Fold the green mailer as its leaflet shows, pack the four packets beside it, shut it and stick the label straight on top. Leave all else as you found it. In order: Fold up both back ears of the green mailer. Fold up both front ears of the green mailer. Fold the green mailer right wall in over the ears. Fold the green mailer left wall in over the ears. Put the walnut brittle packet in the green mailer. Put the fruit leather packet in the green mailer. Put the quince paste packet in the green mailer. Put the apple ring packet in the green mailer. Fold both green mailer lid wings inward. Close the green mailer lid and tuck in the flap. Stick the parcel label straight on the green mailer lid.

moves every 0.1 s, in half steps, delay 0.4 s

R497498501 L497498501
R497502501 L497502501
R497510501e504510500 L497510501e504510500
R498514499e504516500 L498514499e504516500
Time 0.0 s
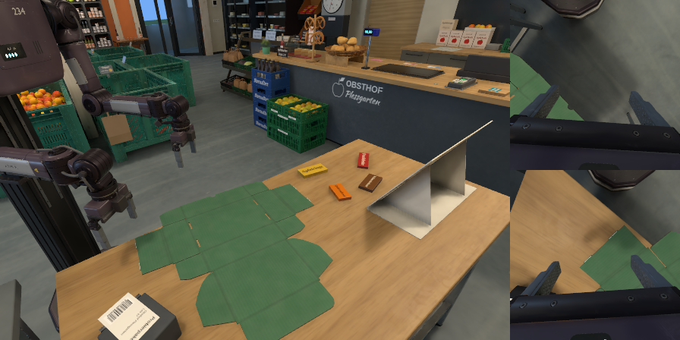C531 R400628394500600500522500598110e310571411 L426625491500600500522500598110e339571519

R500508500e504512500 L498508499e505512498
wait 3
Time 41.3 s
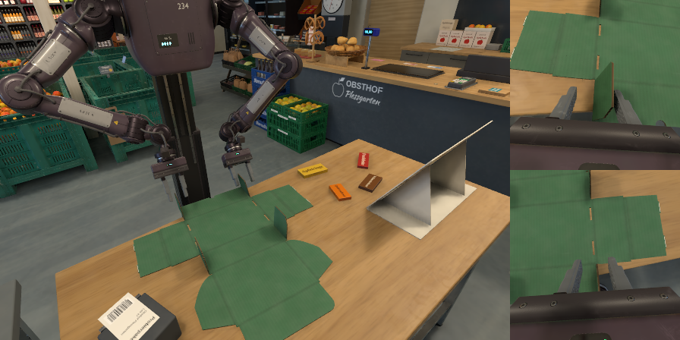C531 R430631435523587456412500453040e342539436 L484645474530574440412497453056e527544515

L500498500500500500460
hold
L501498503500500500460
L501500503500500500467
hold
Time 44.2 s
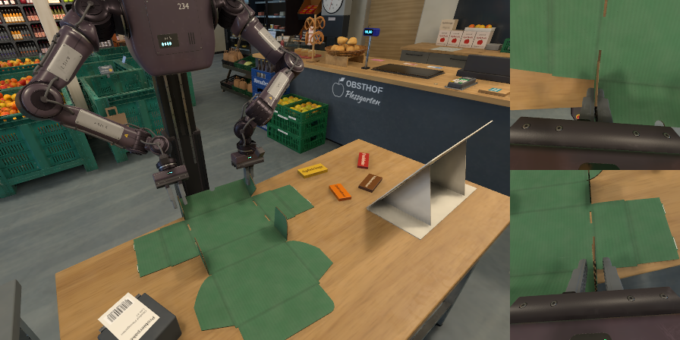C531 R431639434531576443411503454024e354544433 L488640466500600492413496451002e529549532

hold
hold
R500498500
L499502502
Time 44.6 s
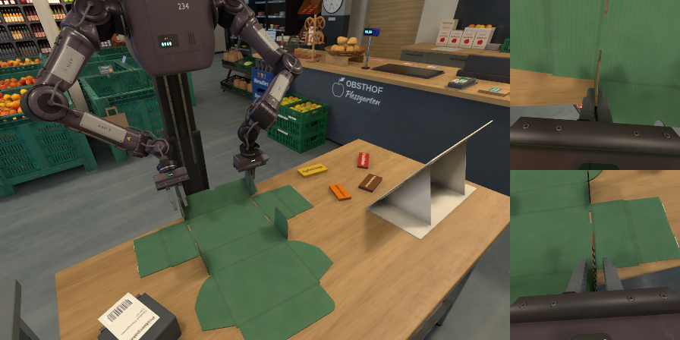C531 R431640434532575442411503455024e355546434 L489640465496600501413497450002e527550527

hold
hold
R499498502500500500476
hold
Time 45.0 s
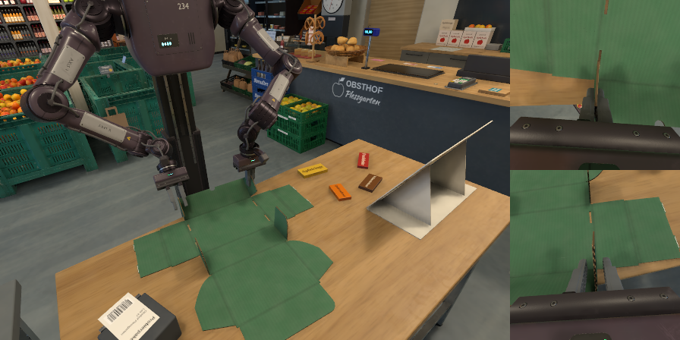C531 R431640434532575442411503455024e355546434 L489640465496600501413497450002e527550527

hold
hold
hold
hold
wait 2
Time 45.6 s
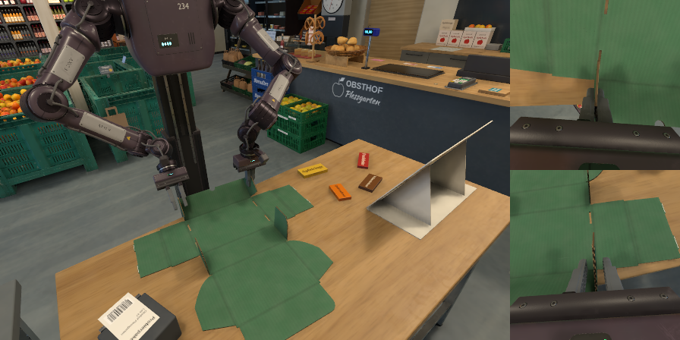C531 R431640434532575442411503455024e355546434 L489640465496600501413497450002e527550527

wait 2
L504500506496490509500
L509500510492480520500
L511502511489474523500
L511502511489476522500
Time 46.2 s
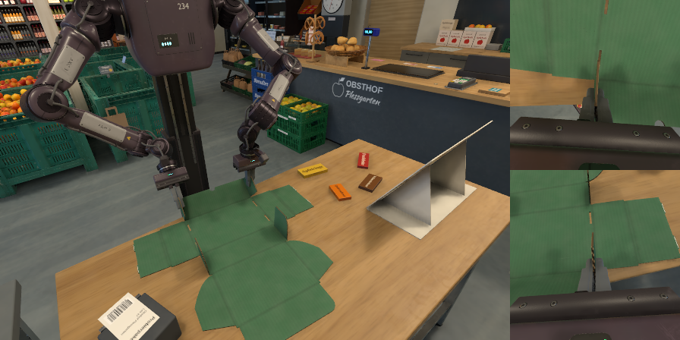C531 R431640434532575442411503455002e355546434 L489640465496600501413497450002e527550527

L509502510493480519500
L506502507495484513500
L499500502501498503500
L494498498508510490500
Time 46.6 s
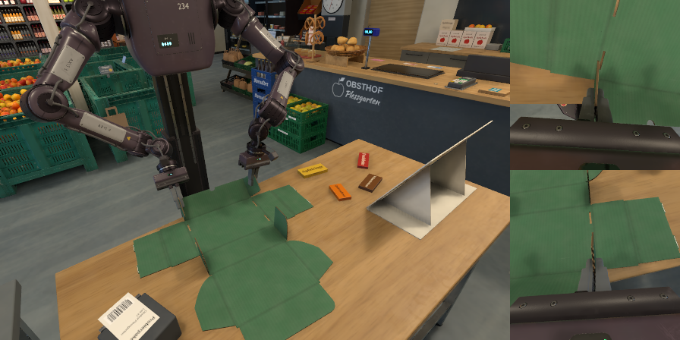C531 R431640434532575442411503455002e355546434 L490641466482598491423481439002e531549536

L491498496511518483500
L490498494513522479500
L489498496515526478500
L489498496514524480500
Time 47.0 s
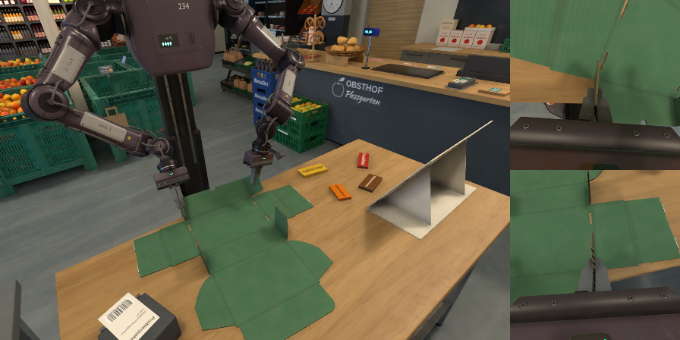C531 R431640434532575442411503455002e355546434 L491641467477597487429475435002e532548543

L494500498509514488500
L497500501
hold
hold
